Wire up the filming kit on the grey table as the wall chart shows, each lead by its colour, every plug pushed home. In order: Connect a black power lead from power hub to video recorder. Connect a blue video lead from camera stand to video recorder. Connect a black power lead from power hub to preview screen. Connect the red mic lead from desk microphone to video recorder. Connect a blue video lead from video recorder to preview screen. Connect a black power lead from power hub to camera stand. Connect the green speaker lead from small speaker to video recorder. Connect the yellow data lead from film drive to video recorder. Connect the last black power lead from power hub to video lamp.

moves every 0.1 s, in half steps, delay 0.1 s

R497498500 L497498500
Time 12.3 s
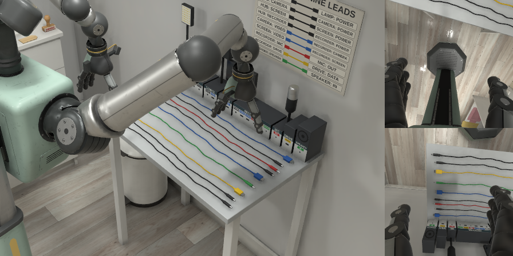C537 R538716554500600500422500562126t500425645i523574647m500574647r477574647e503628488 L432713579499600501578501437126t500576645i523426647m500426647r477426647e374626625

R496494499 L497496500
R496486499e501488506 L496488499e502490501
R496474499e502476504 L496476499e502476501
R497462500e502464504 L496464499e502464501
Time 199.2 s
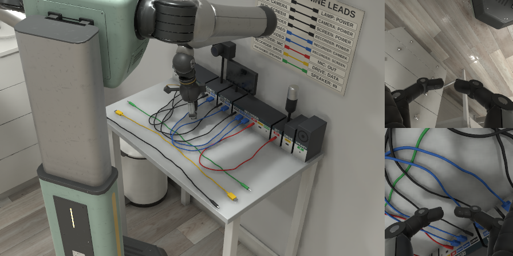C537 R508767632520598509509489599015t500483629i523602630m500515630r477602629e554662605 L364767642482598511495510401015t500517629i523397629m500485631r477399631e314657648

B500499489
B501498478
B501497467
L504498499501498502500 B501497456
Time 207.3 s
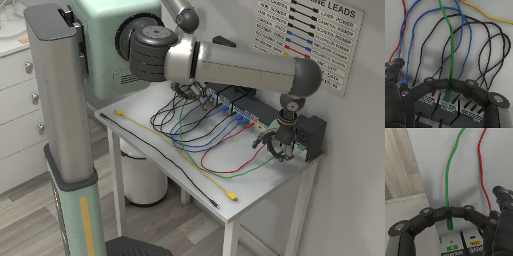C537 R578766570490599503439492579000t500490629i523577645m500507631r477578645e564651511 L506751628515599502419511558000t500510629i523422645m500494631r477422645e468653689

R550548538 L589520462496542497500e551510465
R530534524 L594526467498526498500e553524457
R515518509 L593534472500512500500e552532453
R504504501500500498500t500509494m500485490 L582540485e545528455
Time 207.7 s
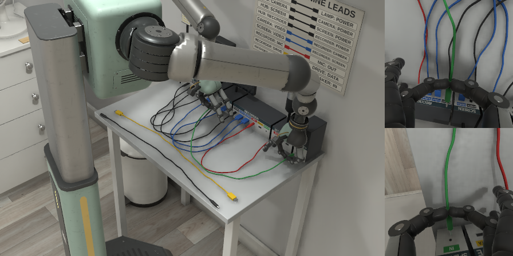C537 R586774576490599503438491578000t500490629i523577645m500507631r477578645e562657523 L526757620515599498434512575000t500510629i523422645m500494631r477422645e479657680

Rt500506497i500499500m500490494r500499501 L560538497
Rr500499500 L535532507
Ri500501500 L515518507
Ri500501500 L501504504t500489493m500518487r500501501
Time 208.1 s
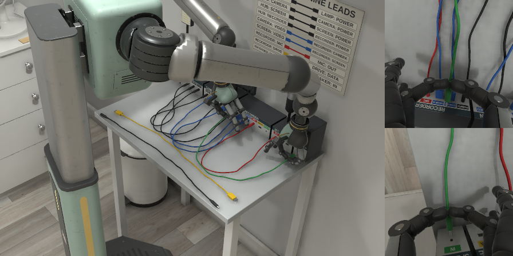C537 R586774576490599503438492578000t500489629i523576645m500507631r477576645e562657523 L536764620515599498434512575000t500510629i523422645m500494631r477422645e483661675

Lt500493496i500501501m500513492r500502501
L498498500500500498500t500494497m500510494r500501501
L498498500
hold
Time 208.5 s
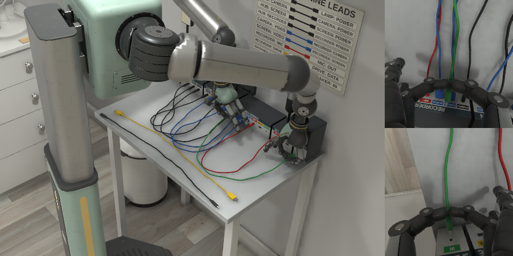C537 R586774576490599503438492578000t500489629i523578645m500507631r477577645e562657523 L536764620516599498435512575000t500511629i523423646m500494631r477423646e483661675

Li500500499
hold
R496498499
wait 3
R507502503502494498500
R517504509503490496500
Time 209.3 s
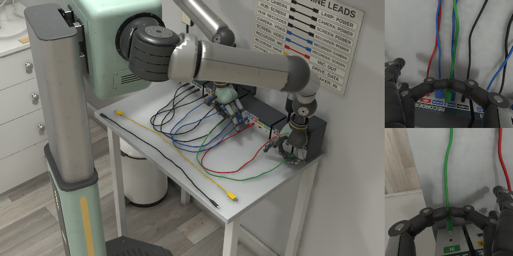C537 R586774576490599503438492578000t500489629i523578645m500507631r477577645e562657523 L536764621516599498434512575000t500511629i523423645m500494631r477423646e483661675

R511502508
R504498503
hold
hold
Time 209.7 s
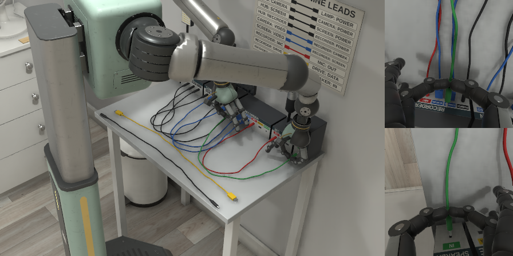C537 R589775578492600504435492575000t500489629i523578645m500507631r477577645e562658525 L536764621516599498434512575000t500511629i523423645m500494631r477423646e483661675

R500500500
R504502503498500498500
R503502505
R501500504
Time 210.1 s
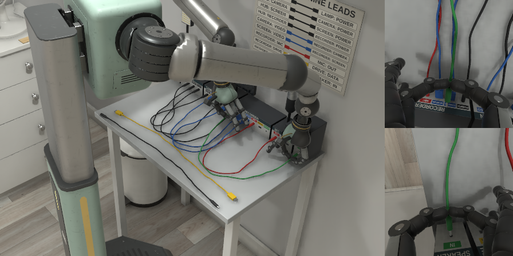C537 R589776578492600503435493575000t500489629i523577645m500507631r477577645e561658526 L536764620516599498434512575000t500511629i523423645m500494631r477423646e483661675

R502498502
R502496502
hold
hold
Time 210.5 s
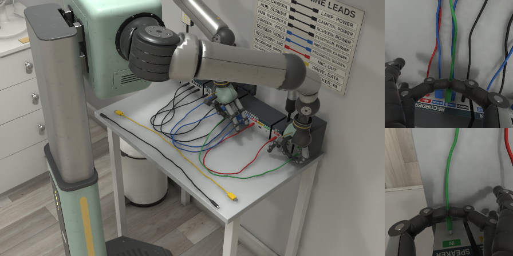C537 R590776579492600503435493575000t500489629i523577645m500507631r477577645e561659527 L536764620516599498434512575000t500511629i523423645m500494631r477423646e483661675

R500492502505498497500r500501500
R500486502512498492500t500507496m500489493
R502488500514498490500t500508495m500487492
R502492502514498492500t500510494m500485490
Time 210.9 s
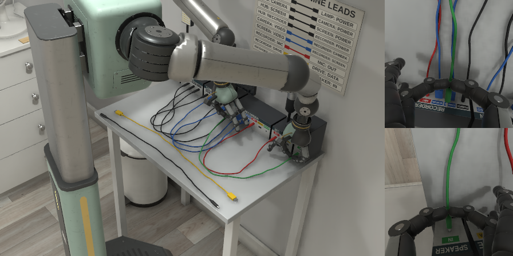C537 R590774579497600509433491574000t500489630i523577645m500507631r477578645e562657521 L536764621516599498434512575000t500511629i523423645m500494631r477423646e483661675

R505494507509498494500t500511493m500483488
R508494510t500512492m500481487
R510492512t500513491m500479485
R508492512
